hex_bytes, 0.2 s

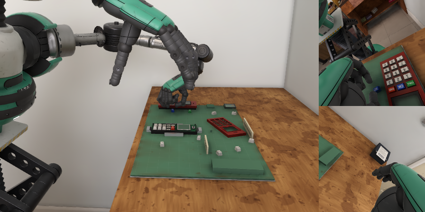R -13 110 479, 0 100 0, 100 0 -7, 96, tips 15 -12 123, 21 106 124, 4 106 125, -13 107 122, -28 104 102. L 45 346 1039, 0 100 0, 99 0 16, 8, tips 17 -31 106, 18 -63 108, 6 -44 74, -10 -40 66, -22 -39 59. Base. Camera 365, 0 31 95, 100 0 0

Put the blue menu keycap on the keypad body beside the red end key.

800800800800800800000800800800800800800800800800800800800800800800802802810800800800EB2800800800800800800800800800800800800800800800800800800
